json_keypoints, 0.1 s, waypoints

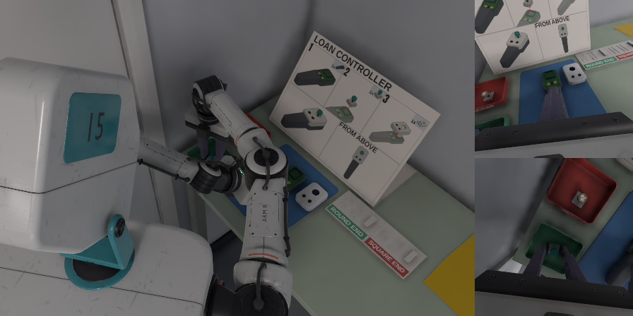R 603 -44 22, 0 0 -100, -32 -95 0, 40. L 526 -229 46, 51 -59 -63, -76 -65 -1, 0. Base. Camera -206 -247 1051, 62 10 -78, 17 -98 1
{"right": {"points": [602.5, -43.7, 141.8, 612.5, -15.4, 21.7, 592.9, -72.4, 21.8]}, "left": {"points": [465.0, -158.2, 121.5, 518.2, -235.1, 45.6, 533.4, -222.1, 45.8]}, "base": [0.0, 0.0, 0.000]}

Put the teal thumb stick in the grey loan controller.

{"right": {"points": [602.5, -44.0, 143.8, 606.1, -34.3, 23.8, 599.4, -53.5, 23.7]}, "left": {"points": [465.4, -158.3, 116.8, 517.7, -234.3, 39.5, 532.9, -221.3, 39.5]}, "base": [-0.4, 0.0, 0.000]}
